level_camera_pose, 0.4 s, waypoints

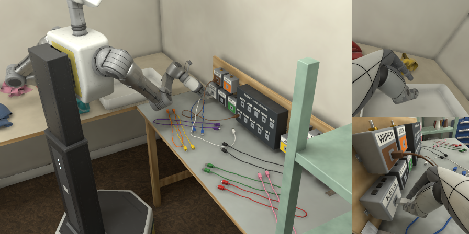R 134 1043 1978, 63 74 22, 37 -3 -93, 2, tips 16 37 134, 17 61 136, 7 49 67, -11 47 60. L -469 936 2184, 78 50 37, 43 0 -90, 12, tips 15 -30 134, 17 -71 136, 7 -47 80, -11 -44 71. Base. Camera 1916, -2 52 86, 100 4 0
R534761745563574522537497407002t500500500i500500500m500500500r500500500 L383734796578550537543500410012t500500500i500500500m500500500r500500500 B500500500

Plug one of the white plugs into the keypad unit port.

R534761745563575523537497407000t502518495i503482493
